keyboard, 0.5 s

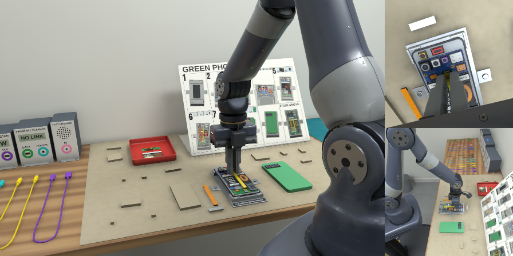R 98 391 757, 1 100 -5, 97 0 25, 7. Base. Camera 427, -1 34 94, 100 3 0

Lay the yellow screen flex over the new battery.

> f1 s1 z5
